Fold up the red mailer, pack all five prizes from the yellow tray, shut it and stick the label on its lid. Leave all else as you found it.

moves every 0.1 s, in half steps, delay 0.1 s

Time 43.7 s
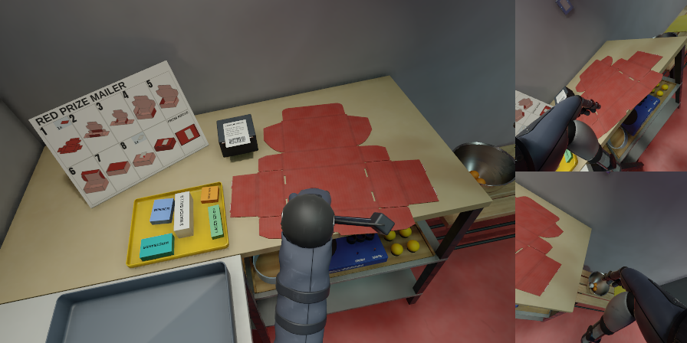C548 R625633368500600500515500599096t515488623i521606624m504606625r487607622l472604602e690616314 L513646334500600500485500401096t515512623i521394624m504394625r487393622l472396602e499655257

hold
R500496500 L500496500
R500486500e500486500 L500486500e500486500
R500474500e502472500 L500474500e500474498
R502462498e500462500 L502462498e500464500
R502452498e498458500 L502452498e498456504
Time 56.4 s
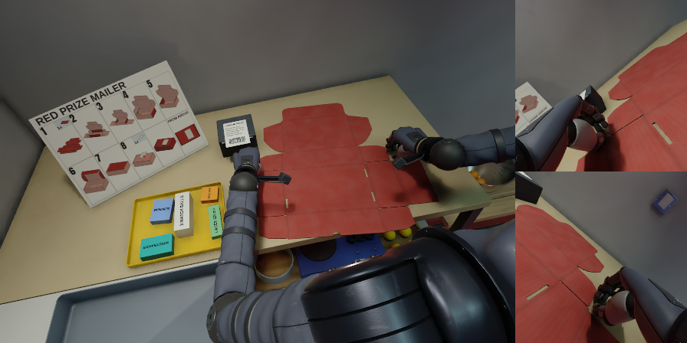C548 R579684418492594533477466591009t515536624i521559626m504559625r488560622l472562609e664619363 L476685413498590544503544410002t515461624i521444625m504444626r488443622l472441609e474650290

R510502519500490500500 L512502483500490500500
R510502519500490500500 L512502481500488500500
R510504519500490500500t499497500 L514502481500490500500t500504501
R510504521500490500500 L514502481498490500500
R510490519500492500500t498497500 L508488483498492500500t501505501
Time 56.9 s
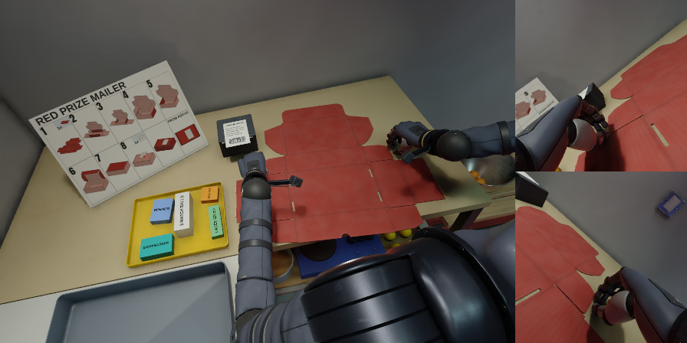C548 R581684422489594533469465589010t516535624i521559626m504559625r488560622l472562609e667617363 L479684408495590544511544411002t514461624i521444625m504444626r488443622l472441609e482655286

R509462517e511468509 L501462486500496500500
R479454510496486496500t500502500i500498500m500499500r500499500l500498500 L512454473502504500500t501505500i500497500m500497500r500497500l500497500
R432480496487464489500t501508498i500495499m500498499 L543472446504512500500t500501500
R401500487481450486500t501502500i500499500m500499500r500497500l500497500 L565490427504518500500t500503500i500495500m500495500r500495500l500495500
R393504487481446484500t501508498i500495499m500497499e414448561 L571496424506520499500t500502500m500496500
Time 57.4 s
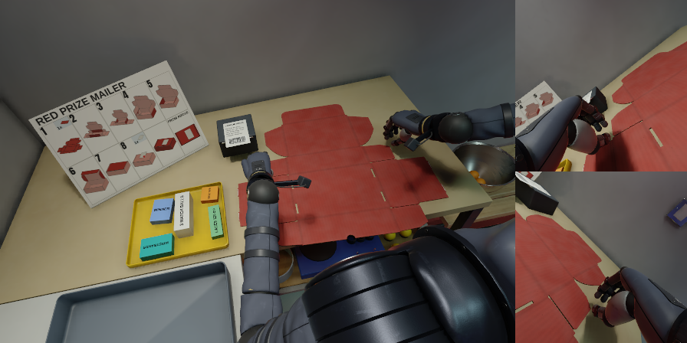C548 R573679424488596524449473582006t515537624i521556625m504558625r488559622l472560609e661608371 L487677398495589545509546411010t515467625i521441625m504441626r488441622l472438609e483657273

R403504487483450486500t500500501i500498500m500497500r500497500l500497500e407434558 L566498430506518499500t500505500i500494500m500494500r500494500l500495500
R417502489485458489500t500502501i500496500m500495500r500495500l500495500e403432548 L560498437504516498500i500496500r500496500l500496500
R427502488485462489500t499501501i500496500r500495500l500495500e390420540 L553496444504516498500t500500499i500499500m500500499r500500499l501500500
R450498494491474493500t499503500i500496500m500496500r500495500l500496500e411432526 L557496441504516500500t500504500i500496500m500496500r500496500l500496500
R480496502496490498500t500503500i500499500m500499500e461466509 L564496431504518500500t500501500i500499500m500499500r500499500l500499500
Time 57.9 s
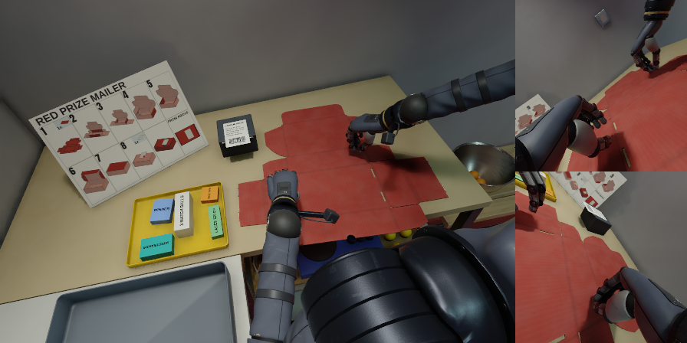C548 R549680420494600505417492555000t515539624i521552625m504553625r488553622l472554609e634589383 L504676380503587550495550413019t515470624i521436625m504436625r488436621l473434609e483656256

Rt501514495i499493497m500496498e492494501 L573494424504520498500t500507500i500494500m500493500r500493500l500493500
Rt503526488i499486494m500493497 L577494422506520499500t500502500i500498500m500498500r500498500l500499500
Rt505533482i498481491m501491495 L575496422506520499500t500507500i500493500m500493500r500493500l500493500
Rm501492496 L573496422504520498500t500501500i500498500m500499500r500498500l500499500
L562510435504516500500t500506500i500495500m500495500r500494500l500494500
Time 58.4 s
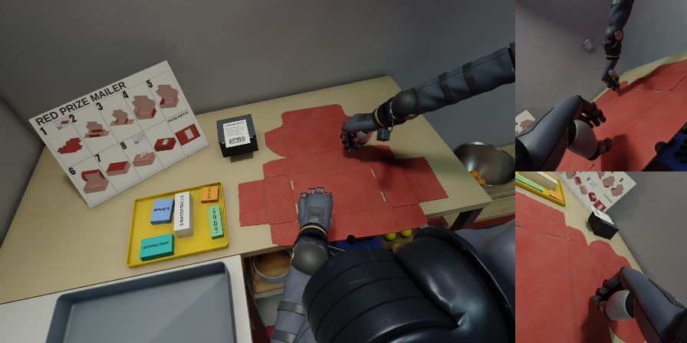C548 R549680421494600504416493554000t514548622i523551625m504550624r488551622l472553609e633588383 L524674359513584553480554418033t515477625i521429625m504429625r487428622l472427609e485650237

Rt505526485 L546534456504512500500i500497500r500497500
L530552479502508498500r500497500
L510560499
L499546506
hold
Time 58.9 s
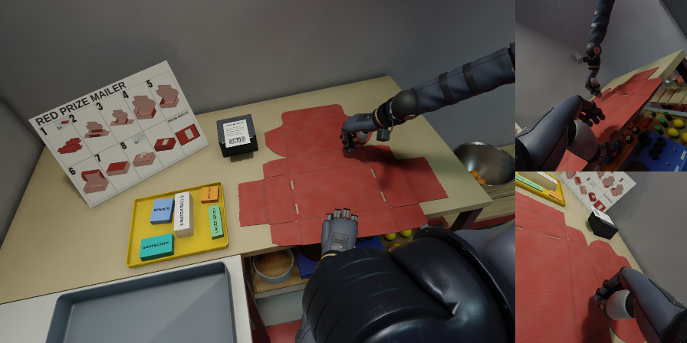C548 R549680421494600504416493554000t514548622i522551625m505550624r488551622l472553609e633588383 L533685351518583553474556422041t515481625i521425625m504425625r487424622l472423609e488650234

R500498500 L500502500
hold
hold
Re506510499
Re516530495
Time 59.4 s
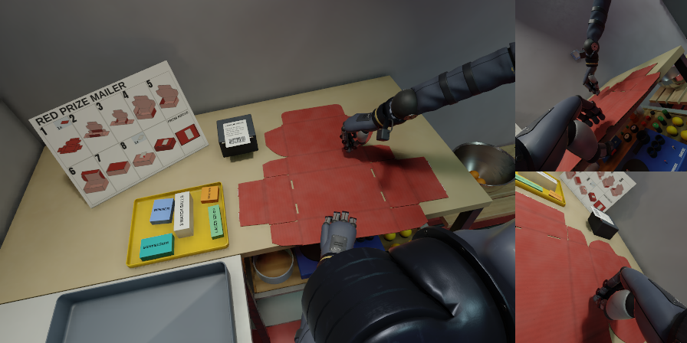C548 R548680421494600504416493554000t514548622i522551625m505550624r488551622l472553609e634588383 L533686351518583553474556422041t515481625i521425625m504425625r487424622l472423609e488650234

Re525544492
Re527550488
Re525554486
Re522554484
Re516554483
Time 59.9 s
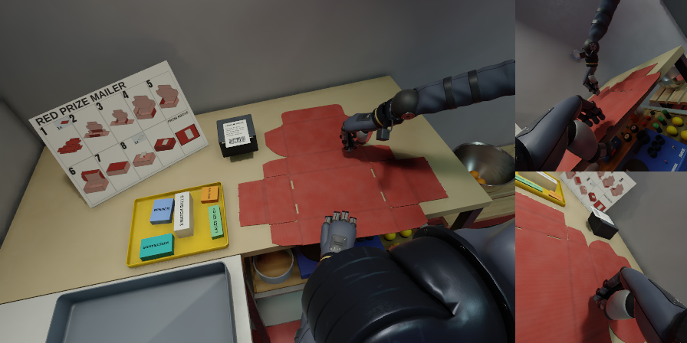C548 R549680421494600504416493554000t514548622i522551625m505550624r488551622l472553609e641602380 L533686351518583553474556422041t515481625i521425625m504425625r487424622l472423609e488650234

Re514554481
Re510556479
Re506554476
Re502554476
Re498554474
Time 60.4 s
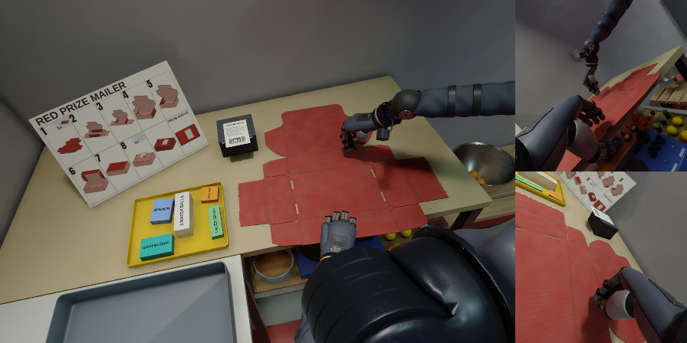C548 R549679421494600504416493554000t514548622i522551625m505550624r488551622l472553609e643617374 L533686351518583553474556421041t515481625i521425625m504425625r487424622l472423609e488649234

Re494554473
Re491552471
Re487550471
hold
Re497512492
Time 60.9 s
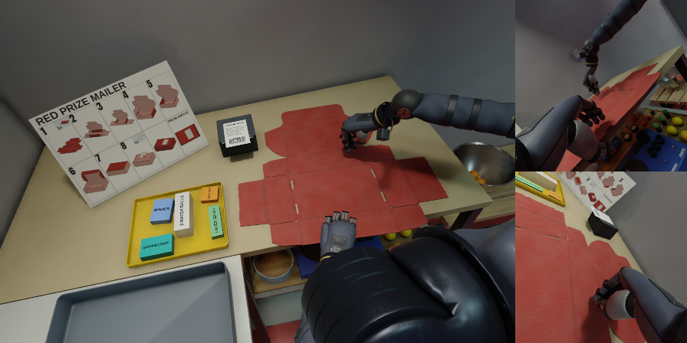C548 R548680421494600503416493554000t514548622i522551625m505550624r488551622l472553609e641629367 L533686351518583553474556421041t515481625i521425625m504425625r487424622l472423609e488649234

R500500500
hold
hold
R501514494 L489500507502506500500
R501528488 L479500514504510498500
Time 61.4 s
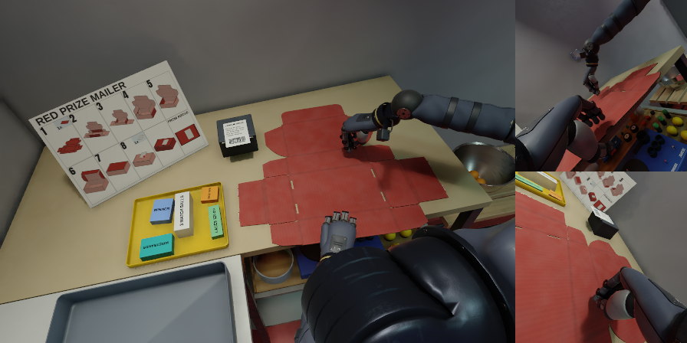C548 R549680420494600504416493554000t514548622i522551625m505550624r488551622l472553609e641630366 L533686351518583553474556422041t515482625i521425625m504425625r487424622l472423609e485649235

R501534484 L474502518506510497500
R503528486 L474498518506510499500
R503518490 L485478511
L495458508498502500500
L499436514494500501500
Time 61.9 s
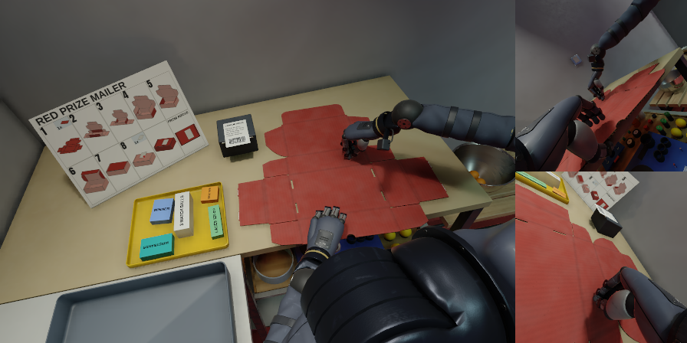C548 R549685418493600505416491554000t514548622i522551625m504550624r488551622l472553609e642632364 L528683355523580555468560426042t515482625i521425625m504425625r487424622l472423609e473645241

L498420522490500503500
L497414530490500505500t499498500
L499414534492500505500t499497500
L499424536494500503500t499496499
L499434538494502501500t499495499
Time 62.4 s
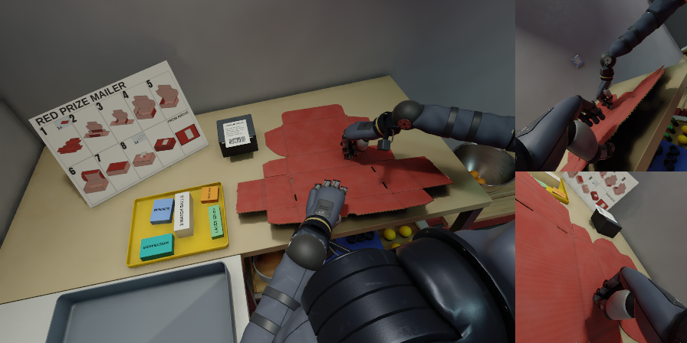C548 R549685418493600505416491554000t514548622i522551625m504550624r488551622l472553609e642633364 L527664361521585549467553422044t516484625i521425625m504425625r487424622l472423609e467645251

L499440538494502501500
L497452532496500504500t499496500
L500498502500500500500
L503546470504500496500t499497500
L502568456506500497500
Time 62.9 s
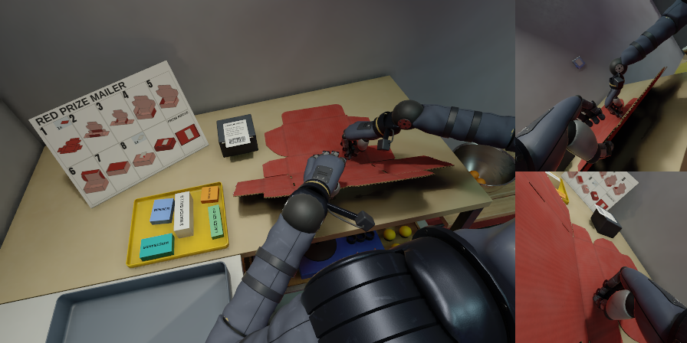C548 R549685418493600504416491554000t514548622i522551625m504550624r488551622l472553609e642632364 L527654366520587546466550420040t515481624i521425625m504425625r487424622l472423609e464645259

L502572458508500497500
L502574460508500497500
L502572456506500499500t499500500
L505562442
R504510496 L506542436t500496500i500504500m500504500r500504500l500503500
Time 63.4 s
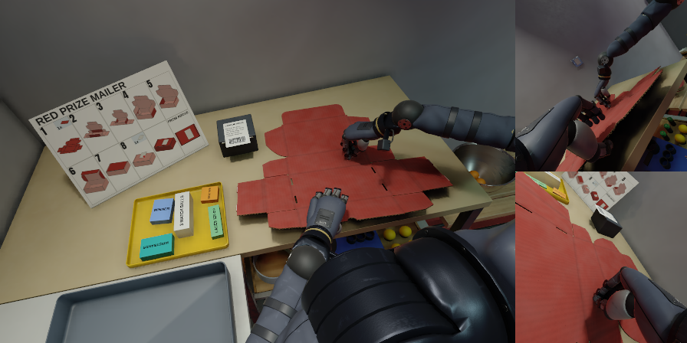C548 R549685418493600505416491554000t514548622i522551625m504550624r488551622l472553609e642633364 L528673354522583551467556424039t514479624i521425625m504425625r487424622l472423609e471642239

R514478501 L502494460t501490500i500511500m500511500r500512500l500511500
R523446508498504500500t505525486i497482491 L498454500498498500500t501493499i500504499m500502499r500506500l500506500
R535442517501532512500t504516491i497488494m500497497r500503500l500502500 L508462547496492500500t501499500i500502500m500502500r500502500l500501500
R547466516500564524500t502502499i499497498m500502500r500505500l500504500 L519492582496488502500t500497500i500505500m500505500r500505500l500506500
R551480517499576530500t501482503i500512500m500514502r500510499l500511500 L527510599496488502500t500498501i500503501m500504501r500505500l500505500
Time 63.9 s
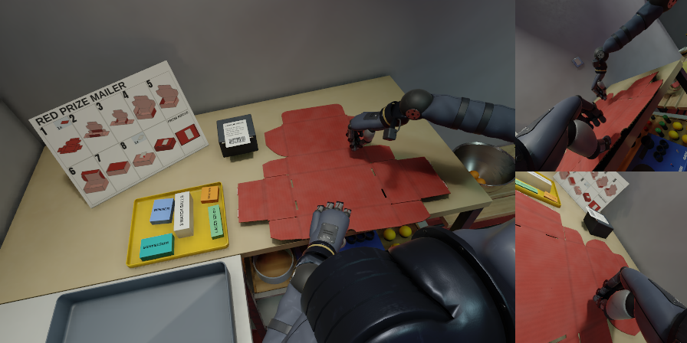C548 R555676420488599506427488567000t514548622i520553626m504551624r488552622l472554609e650633360 L529670353520584551470555422027t515473624i521431625m504431625r487431622l472429610e476648242

R547480516501578532500t502489503i501504500m500506501r500505500l500505500 L529518599496488502500i500505500m500505500r500505500l501506500
R541482516501580532500t501482502i500511500m500508500r500511500l500509500 L523530584496488502500t500496500i500506500m500505500r500505500l501507500
R535482515499580534500t500495501i500503500m500502500r500503500l500503500 L514540564498492502500t500495500m500506500r500505500
R531486515495578536500t500489500i500510500m500511500r500509500l500509500 L507548539500496502500t500495500i500506500m500505500r500505500l500506500
R527490516493576538500t500497500i500502500m500504500r500502500l501503500e448546457 L502550520500498500500t500495500i500506500m500506500r500505500l500506499
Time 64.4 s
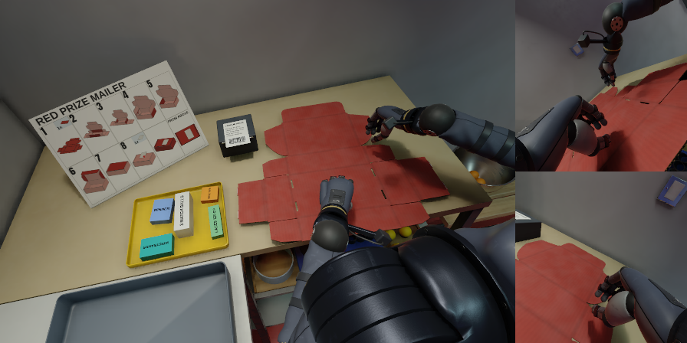C548 R565670424468593520490476597015t515532624i521562625m504561625r488563621l472565609e649646347 L535677375514586550476551418013t515468625i521440626m504439626r487440622l473439610e489659259

R524496520490572541500t500490500i500510500m500510500r500510500l501510500e443536465 L501550512t500495500i500506500m500506500r500505500l500506499
R522500524486570547500t500498500i500502500m500502500r500503500l500503500e435530468 L499546510t500495500i500507500m500506500r500506500
R520504526483566551500t500490500i500510500m500510500r500510500l500510500e434524476 L498538504t499500501m500505499r500505500
R515506529481564553500t500497500i500502500m500502500r500502500l500502500e452510496 Lt499504503
R515508533479560554500t500490500i500510500m500510500r500510500l500509500e473496516 Lt499506503i499508498m500502499r500503500l500502500
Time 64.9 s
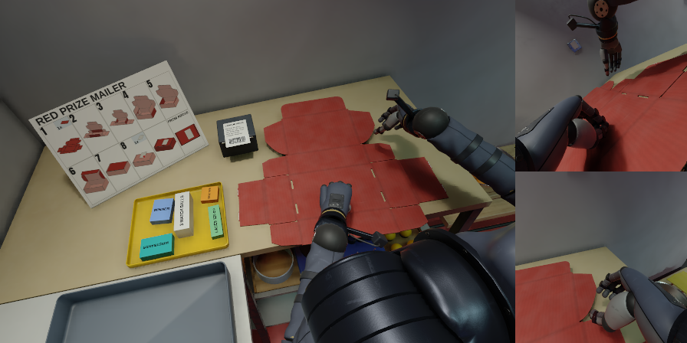C548 R572668431449577539564503577037t515521625i521573626m504573625r487573622l472576609e632655337 L535686378514585551477553418000t516451621i522443627m504446626r487448622l473447609e492660261

R517506536479558556500t500498500i500502500m500502500r500502500l500502500e486488525 L498526504t500503500i499511496m500504498r500504500l500504500
R515506533475554558500t500490500i500510500m500510500r500510500l500510500e493486530 Lt500504500
R515504533472550562500t500498500i500502500m500502500r500502500l500504500e499484530
R515506533470546564500t500490500i500510500m500509500r500510500l500509499e494488520
R515508531470542566500t500497500i500502500m500502500r500502500l500501500e499490516
